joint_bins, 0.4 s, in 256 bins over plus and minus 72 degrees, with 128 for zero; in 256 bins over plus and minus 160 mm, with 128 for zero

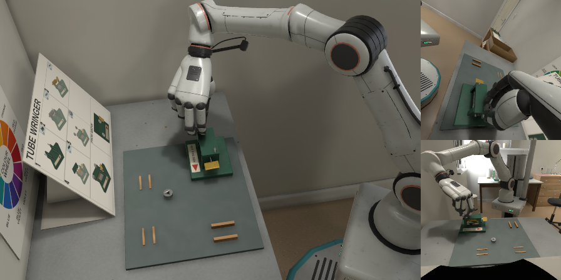R joints 15 36 70 -1 110 -154, 645 -29 115, 1 1 -100, -15 99 1, 16, tips 22 47 177, 34 84 178, 9 84 177, -14 61 80, -31 59 72. Torso joints 396. Base. Camera 251 733 934, 30 -63 -72, -91 -41 -2

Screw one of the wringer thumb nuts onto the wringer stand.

130 102 166 164 65 198 2 128 128 128 128 128 128 128 128 128 128 128 128 128 128 128 128 128 128 128
